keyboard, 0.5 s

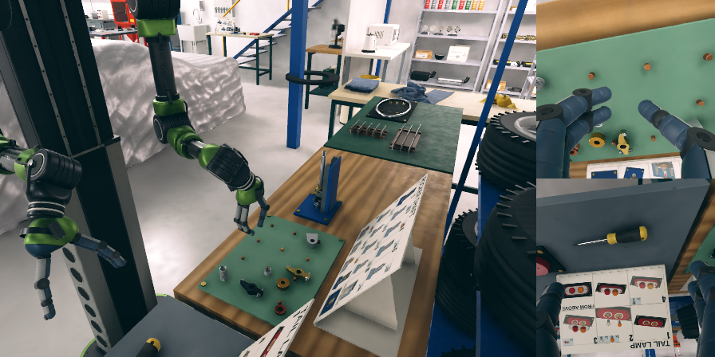R -355 502 463, 50 82 -29, 50 0 86, 126, tips 0 -75 146, 12 74 147, -12 74 147. L -36 603 781, 10 99 -8, 70 -1 72, 27, tips 0 22 145, 12 -23 146, -12 -22 146. Base. Camera 1581, 0 49 87, 100 -1 0

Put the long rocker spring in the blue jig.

R> s1 L> a57 f23 s86 i2 e2 j2 z2 thumb 0 5 1 index 0 -2 0 middle 0 -4 1
